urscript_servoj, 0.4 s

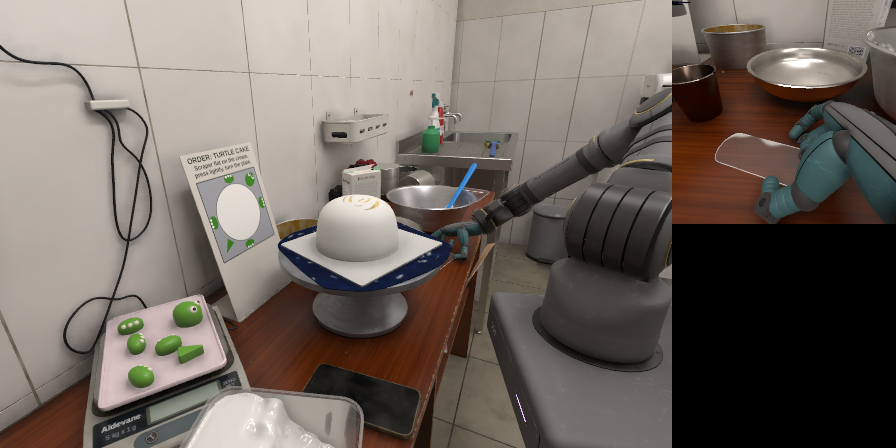R joints -47 -60 -128 108 13 44 -55, 235 -317 804, 36 61 -70, 85 -53 -3, 33, tips 13 10 91, 12 73 92, 5 38 52. Torso joints 488. Base. Camera 324 469 1182, 20 -91 -35, -98 -20 -3
servoj([-0.8258, -1.0400, -2.2255, 1.8934, 0.2294, 0.7642, -0.9549])
rq_move(152)
set_thumb([0.013, 0.010, 0.091])
set_index([0.012, 0.073, 0.092])
set_middle([0.005, 0.038, 0.052])
set_torso([0.488])
set_base([0.000, 0.000, 0.0000])

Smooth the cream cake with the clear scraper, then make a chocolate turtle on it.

servoj([-0.8099, -0.9549, -2.0974, 1.9322, 0.2448, 0.8865, -0.9991])
rq_move(157)
set_thumb([0.013, 0.009, 0.091])
set_index([0.013, 0.070, 0.091])
set_middle([0.005, 0.036, 0.059])
set_base([0.000, 0.000, 0.0003])
